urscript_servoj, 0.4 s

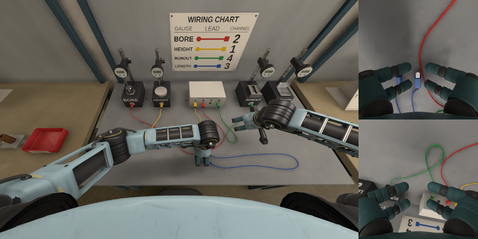R joints 45 80 -67 132 -133 69 138, 426 -302 111, 41 -7 -91, -15 98 -14, 29, tips 19 -23 109, 19 23 109, -19 23 109, -19 -23 109. L joints 46 -1 -84 89 -134 94 85, 315 -98 10, -1 0 -100, 100 0 -1, 22, tips 19 19 109, 19 -19 109, -19 -19 109, -19 19 109. Torso joints 791. Base. Head 0 57. Camera 123 -2 617, 54 0 -84, 0 -100 0
servoj([0.7915, 1.4044, -1.1617, 2.3067, -2.3150, 1.2020, 2.4123]) # right
rq_move(188) # right
set_thumb([0.019, -0.023, 0.109]) # right
set_index([0.019, 0.023, 0.109]) # right
set_middle([-0.019, 0.023, 0.109]) # right
set_ring([-0.019, -0.023, 0.109]) # right
servoj([0.7961, -0.0093, -1.4610, 1.5490, -2.3461, 1.6406, 1.4856]) # left
rq_move(205) # left
set_thumb([0.019, 0.019, 0.109]) # left
set_index([0.019, -0.019, 0.109]) # left
set_middle([-0.019, -0.019, 0.109]) # left
set_ring([-0.019, 0.019, 0.109]) # left
set_torso([0.791])
set_base([0.000, 0.000, 0.0000])
set_head([-0.0016, 0.9995])

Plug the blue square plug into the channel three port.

set_middle([-0.019, 0.022, 0.109]) # right
servoj([0.7808, -0.0096, -1.4793, 1.5161, -2.3628, 1.6004, 1.4738]) # left
rq_move(220) # left
set_thumb([0.019, 0.016, 0.108]) # left
set_index([0.019, -0.014, 0.107]) # left
set_middle([-0.019, -0.015, 0.107]) # left
set_ring([-0.019, 0.015, 0.107]) # left
set_head([-0.0040, 0.9984])
